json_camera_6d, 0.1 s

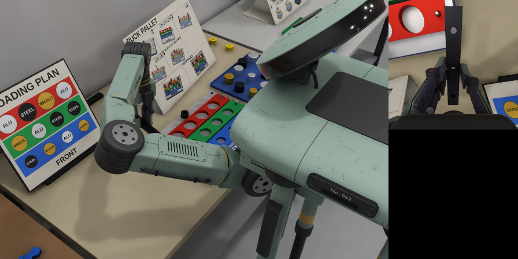R -167 -30 1381, -2 75 66, -74 43 -51, 24. Base. Camera 985, 1 -75 -66
{"arm": {"position": [-0.167, -0.030, 1.381], "rotation": [0.671, 0.505, -0.543, -0.741, 0.432, -0.514], "gripper": 0.024}, "base": [0.000, 0.000, 0.000]}

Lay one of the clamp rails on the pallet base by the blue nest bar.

{"arm": {"position": [-0.121, -0.011, 1.359], "rotation": [0.721, 0.464, -0.515, -0.693, 0.465, -0.551], "gripper": 0.000}, "base": [0.000, 0.000, 0.000]}
